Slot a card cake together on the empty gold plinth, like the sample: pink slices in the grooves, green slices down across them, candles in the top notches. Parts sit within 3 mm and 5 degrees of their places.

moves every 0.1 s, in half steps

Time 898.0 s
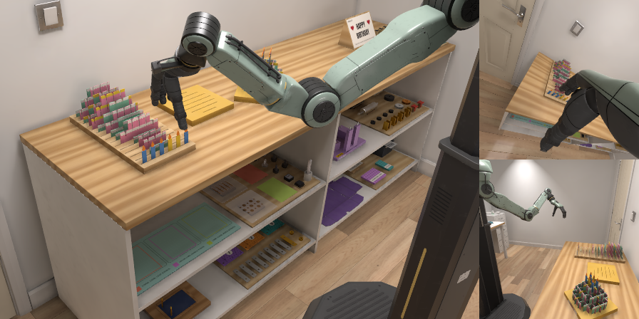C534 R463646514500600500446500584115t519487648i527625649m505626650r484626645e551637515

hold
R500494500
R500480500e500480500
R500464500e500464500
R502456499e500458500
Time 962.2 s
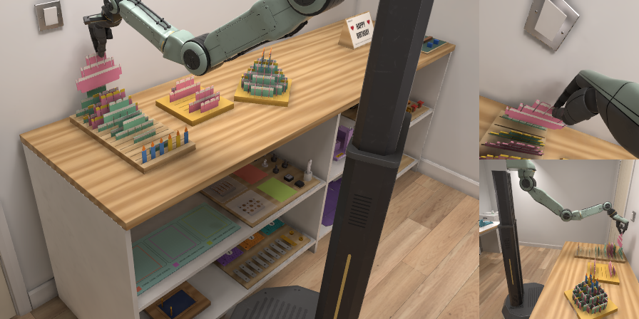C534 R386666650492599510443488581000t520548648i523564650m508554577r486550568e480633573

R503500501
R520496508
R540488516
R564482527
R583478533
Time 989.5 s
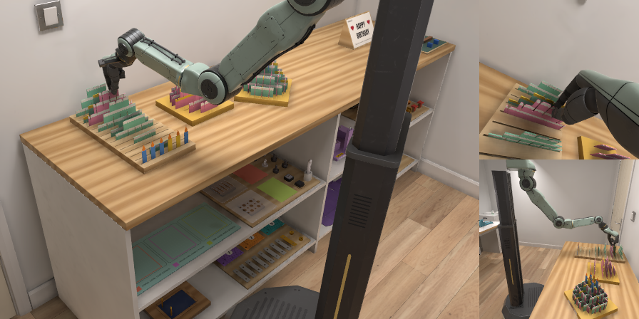C534 R396695640492599509443487581000t520547649i522566651m508552589r486549579e492650563

R500482500t500508497i501492497m500500497r500500498
R500472500t501514494i502487494m500500496r500500496
R500462500t501515494i502486494
R500442500t502515495m500500496r500500496
R500424500t502514495m500500496r500500497
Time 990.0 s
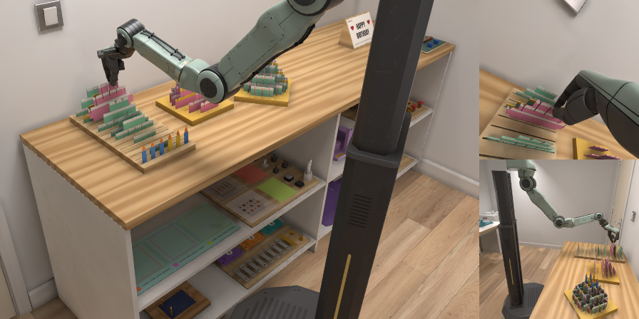C534 R396686640492599510443487581000t519549648i522564650m508552585r487549575e491649564

R500416500i502486495m500500496r500500497
R500418500m500500496r500501497
R500434500
R498454501m500500496r500501497
R498476501
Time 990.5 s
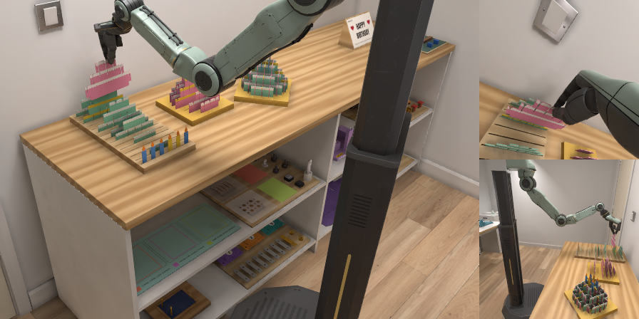C534 R396666640491599510443487581000t519549648i522564650m508552579r486550571e488645566

Rm500501497r500501497
hold
hold
R519498506m500501499r500501499
R542496515
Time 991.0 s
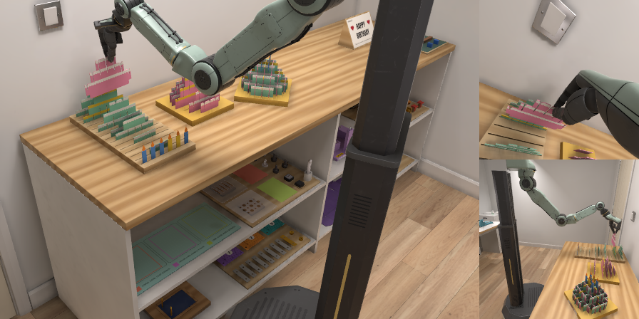C534 R398665640492599510443487581000t519549648i522564650m508554576r486551568e488645566

R563494525
R577492532
R588490537
R592490536499500498500
R592490536
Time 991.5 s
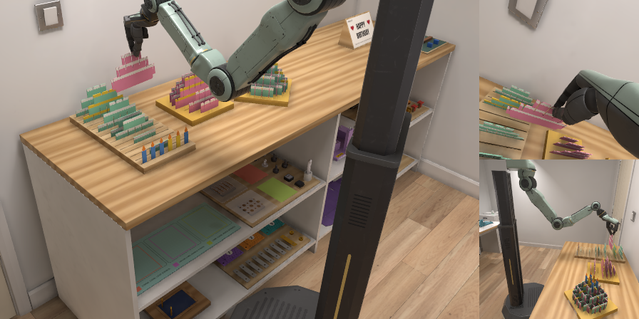C534 R419663649492599510443487581000t519549648i522564650m508554576r486551567e500651569

R594490538
R594490538
R594490538502500499500
R594492538
R594492538
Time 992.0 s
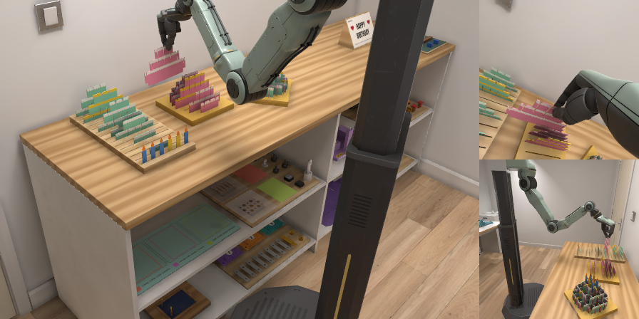C534 R445661660492599510443487581000t519549648i522564650m508554576r486551567e512655573

R594496538
R594504538
R588522537501500497500
R577540532
R547568519
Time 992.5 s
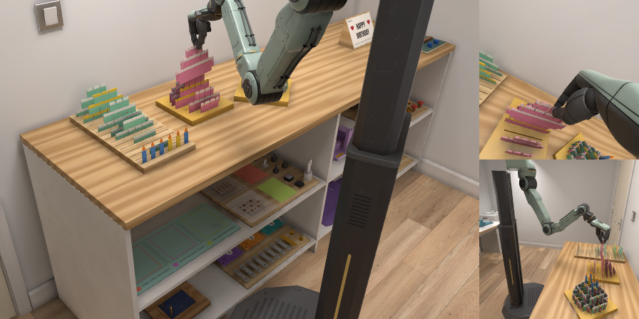C534 R470665670493599511443487581000t519549648i522564650m508554576r486551567e524657576

R518590505
R502590499
R497578499
R497558499t503514495
R499538498
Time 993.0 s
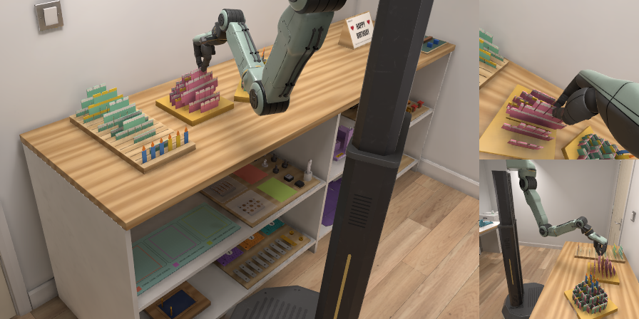C534 R472686671493599510443488581000t520549648i522564650m508554576r486551567e528662569

R501520497
hold
R500498500
hold
hold
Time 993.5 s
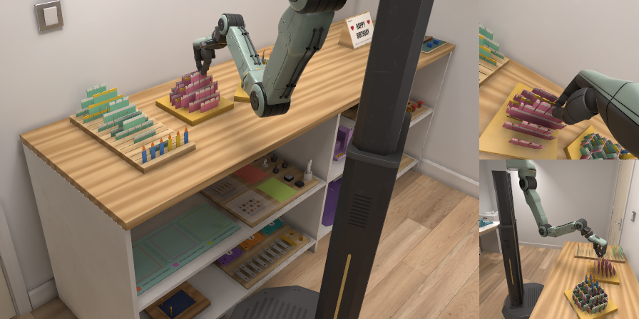C534 R472689671493599511443487581000t520549648i522564650m508554576r486551567e528662568

hold
R500502500
R500506500
R500510500
R502510499498500501500
R502508499
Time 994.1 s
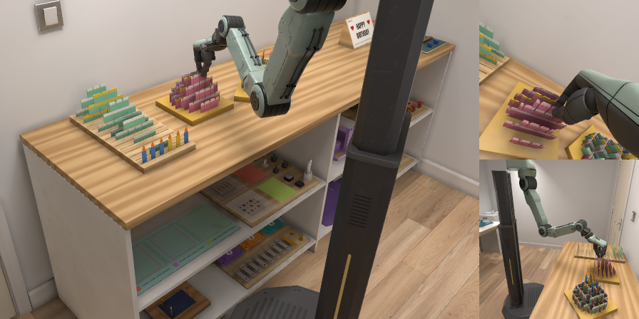C534 R472690671493599510443488581000t520549648i522564650m508554576r486551567e528662567

R502506499498500501500
R499506498498500501500
R497506499497500502500
R497506499498500504500
R501506502498500504500
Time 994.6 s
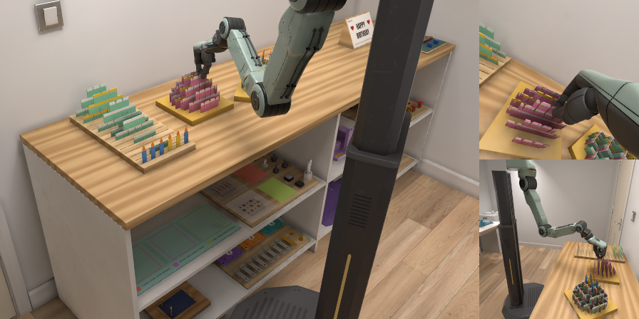C534 R472692671491599508443488581000t520549648i522564650m508554576r486551567e529662567

R505510504495500503500
R505510504
R505510504498500501500
R504510502499500503500
hold
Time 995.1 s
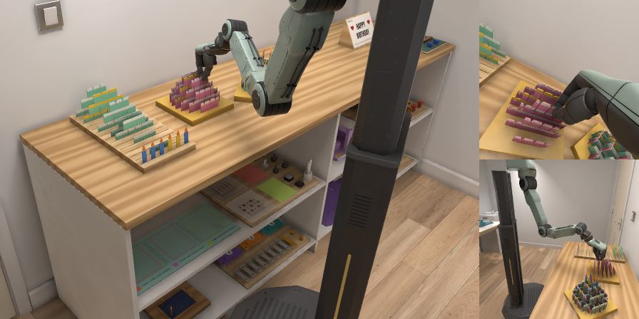C534 R473695672488599506443489582000t520549648i522564650m508554576r486551567e529662568

R500502500
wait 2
R500500500t503511496i502489496
Rt501504499i501496499
Rt500499500i500501500
hold
Rt500499500i500501500
hold
Rt500498500i499503500
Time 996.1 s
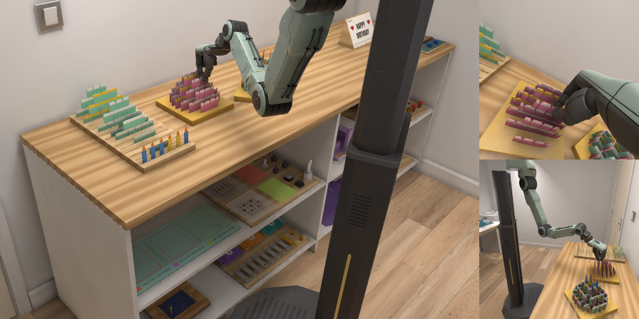C534 R473695672488599506443489582000t520547649i522566650m508554576r486551567e529662568

Rt500497500
hold
Rm500498504r500498504
Rt500499500i500501500m500499504r500499506
Rt500499500m500499509r500499508
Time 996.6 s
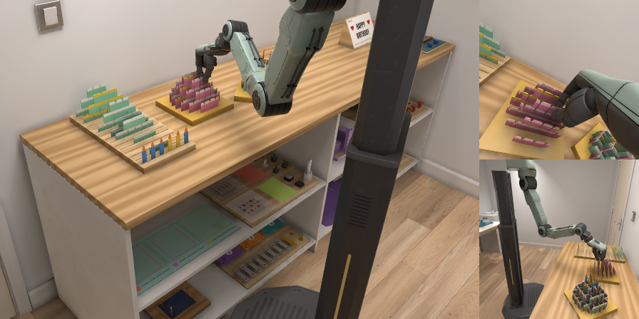C534 R473695672488599506443489582000t519544649i522569650m508553579r486550572e529662568

Rm500500505r500499507
Rt500499500r500499506
Rm500500503r500499504
hold
hold
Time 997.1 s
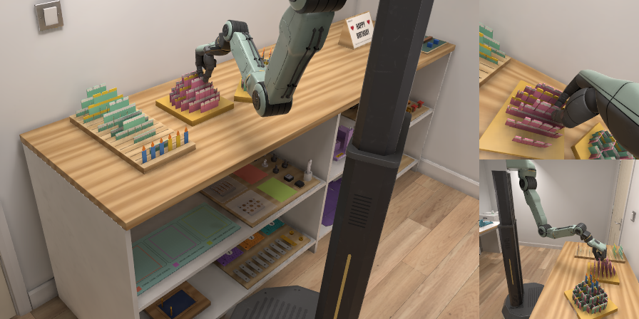C534 R473695672488599506443489582000t519543649i522569650m508553586r487549579e529662568

Rm500500503
hold
R500490500
R500470500m500500502
R492458488498500501500m500500501
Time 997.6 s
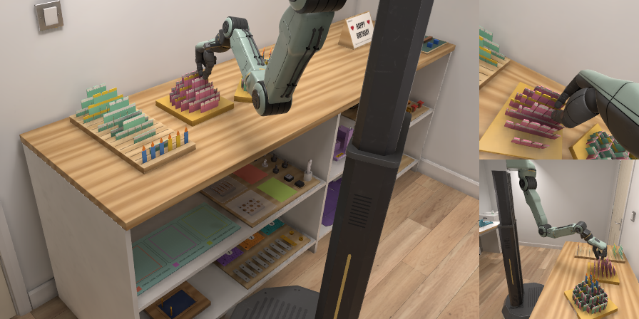C534 R473691672488599506443488582000t519543649i522569650m508552589r487549579e529662569

R478458464497500502500
R464476440495500503500
R454498422495500503500
R449516414493500504500
R448524412493500504500
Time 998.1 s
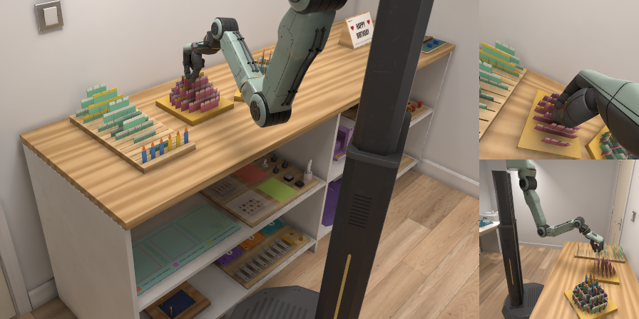C534 R461689653485599501444490582000t519543649i522569650m508552590r487549579e528665560

R447526415495500506500
R447526415495498506500
R449526414495498506500
R449526414493500504500
R449528414493500504500
